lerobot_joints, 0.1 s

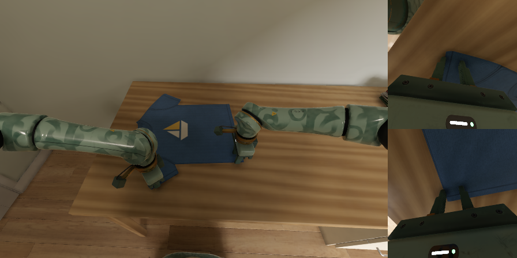R joints 86 30 -107 93 -125 81 -51, 474 -143 814, 0 0 -100, 100 7 0, 32. L joints 82 39 -108 118 90 -85 56, 365 152 814, -1 0 -100, 79 61 -1, 32. Torso joints 323. Base. Head 3 50. Camera 148 4 1355, 64 3 -77, 5 -100 0
{"right_j1.pos": 85.6, "right_j2.pos": 30.1, "right_j3.pos": -106.7, "right_j4.pos": 92.6, "right_j5.pos": -125.1, "right_j6.pos": 80.8, "right_j7.pos": -50.8, "right_grip.pos": 29, "left_j1.pos": 82.0, "left_j2.pos": 39.3, "left_j3.pos": -108.3, "left_j4.pos": 117.7, "left_j5.pos": 90.2, "left_j6.pos": -85.0, "left_j7.pos": 56.3, "left_grip.pos": 29, "t1.pos": 323.4, "forward.pos": 0.0, "left.pos": 0.0, "turn_left.pos": 0.0, "pan.pos": 2.9, "tilt.pos": 50.0}

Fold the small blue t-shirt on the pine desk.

{"right_j1.pos": 85.5, "right_j2.pos": 30.1, "right_j3.pos": -106.7, "right_j4.pos": 92.6, "right_j5.pos": -125.2, "right_j6.pos": 80.7, "right_j7.pos": -50.8, "right_grip.pos": 24, "left_j1.pos": 81.8, "left_j2.pos": 39.2, "left_j3.pos": -108.3, "left_j4.pos": 117.4, "left_j5.pos": 90.2, "left_j6.pos": -84.8, "left_j7.pos": 56.0, "left_grip.pos": 25, "t1.pos": 323.0, "forward.pos": 0.0, "left.pos": 0.0, "turn_left.pos": 0.0, "pan.pos": 2.8, "tilt.pos": 49.8}
